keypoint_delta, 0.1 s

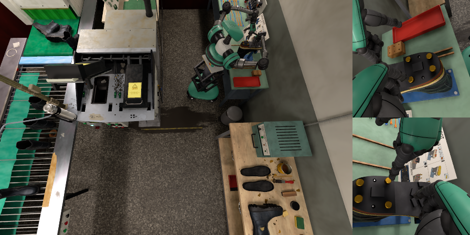R 927 1336 1293, -6 99 -11, 47 13 87, 71, tips 15 -12 123, 15 104 124, 7 44 74, -10 40 66, -22 39 59. L 876 1331 1426, -10 97 22, -38 -24 89, 71, tips 15 12 123, 15 -104 124, 6 -43 74, -10 -40 66, -21 -39 59. Base. Camera 2448, 1 96 27, 100 -1 0

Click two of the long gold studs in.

R471494500501494484493503497t500500500i500501500m500500500r500500499l500500500 L500500500502501496499499504t500500500i501499500m500500500r500500500l500499499
